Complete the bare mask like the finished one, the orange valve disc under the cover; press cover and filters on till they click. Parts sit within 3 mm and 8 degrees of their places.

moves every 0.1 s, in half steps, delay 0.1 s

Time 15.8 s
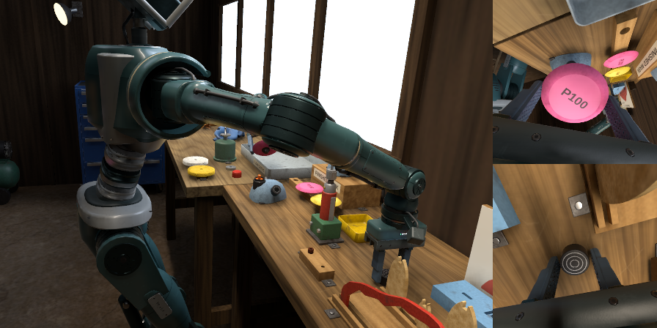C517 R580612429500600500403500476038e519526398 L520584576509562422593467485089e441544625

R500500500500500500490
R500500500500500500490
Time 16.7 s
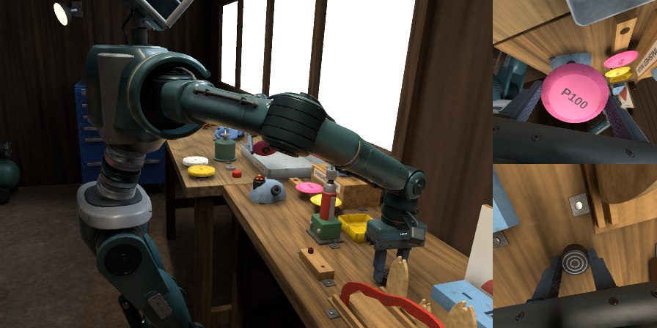C517 R580611429500600500403500476037e519526398 L520584576509562422593467485089e441544625

R484446514500494500500
R466434528499484498500
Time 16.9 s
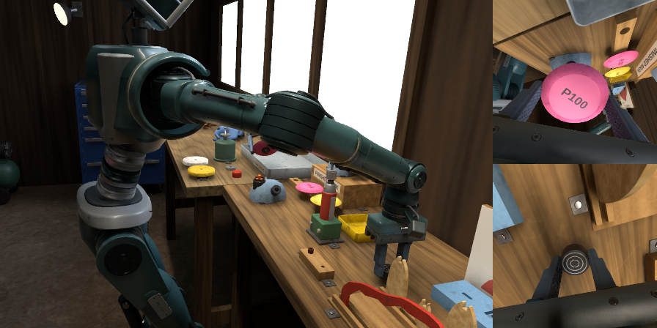C517 R579608429500600500403500476037e518525397 L520584576509562422593467485089e441544625

R446432542499476498500
R433436551499472498500
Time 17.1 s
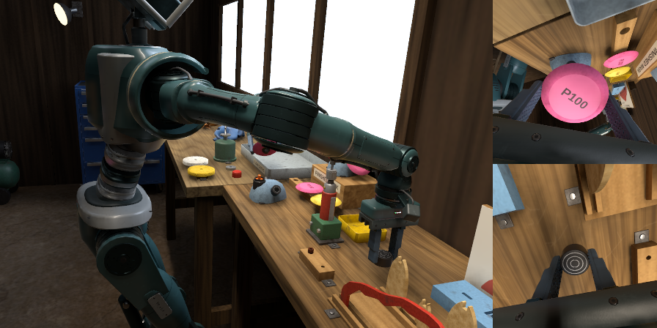C517 R573598434502600499406501467037e513524393 L520584576509562422593467485089e441544625

R428440556498468500500
R429440560498468500500
